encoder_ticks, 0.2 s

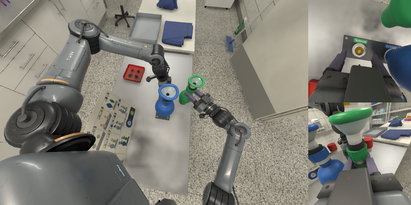R joints 36 3 -26 70 -66 3 18, 540 135 963, 5 99 -14, 100 -5 0, 38. L joints 86 55 -107 99 -56 -4 82, 511 280 842, 17 -20 -97, -76 -65 0, 78. Torso joints 398. Base. Head 49 67. Camera 198 43 1507, 25 29 -92, 76 -65 0
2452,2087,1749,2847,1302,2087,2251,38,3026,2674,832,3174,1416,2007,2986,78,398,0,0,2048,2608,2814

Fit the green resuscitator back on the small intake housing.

2451,2086,1748,2843,1304,2089,2247,0,3058,2747,840,3239,1380,2015,2981,91,400,0,0,2048,2607,2814
